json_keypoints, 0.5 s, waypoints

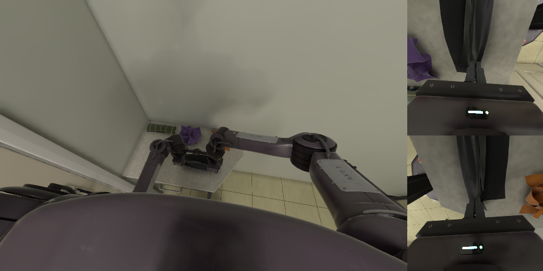R 391 3 857, 0 2 -100, 100 -6 0, 2. L 401 173 855, 1 -2 -100, -100 6 -1, 2. Base. Head 9 57. Camera 124 12 1597, 53 8 -84, 15 -99 0
{"right": {"points": [391.2, 1.2, 977.1, 380.6, 3.9, 857.1, 402.4, 2.5, 857.1]}, "left": {"points": [399.9, 176.0, 975.3, 389.8, 173.9, 855.2, 411.8, 172.7, 855.4]}, "base": [0.0, 0.0, 0.000], "head": [0.152, 0.998]}

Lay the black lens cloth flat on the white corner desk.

{"right": {"points": [403.6, 1.0, 1012.5, 393.7, 3.5, 892.5, 413.6, 2.3, 892.5]}, "left": {"points": [413.2, 175.8, 1011.4, 403.5, 173.8, 891.3, 424.4, 172.6, 891.5]}}
